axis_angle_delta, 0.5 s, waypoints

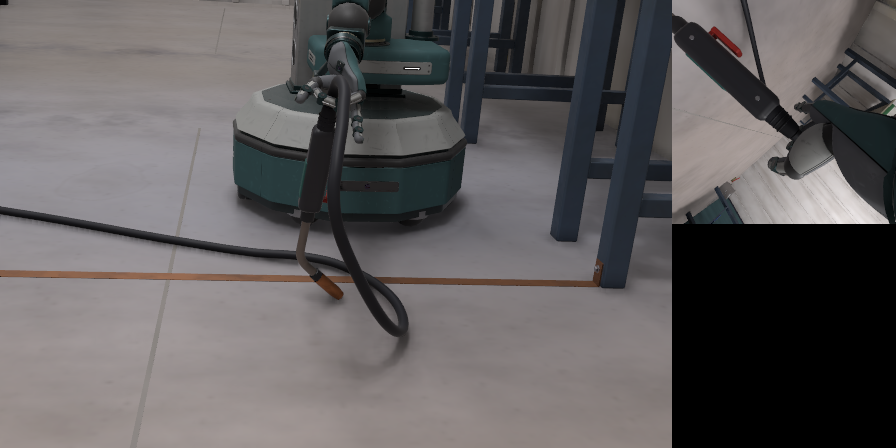R 703 -186 382, 62 -75 -22, 65 65 -39, 45, tips 14 27 124, 25 138 104, 5 35 97. Base. Camera 1997 -353 652, -93 16 -33, 14 99 6

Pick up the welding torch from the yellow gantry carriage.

position: -1.5 0.8 -0.2; rotation: -0.57 -0.62 0.54 1.2; gripper: 4.4; thumb: 0.0 0.1 0.0; index: 0.0 0.1 -0.1; middle: 0.0 -0.1 -0.1
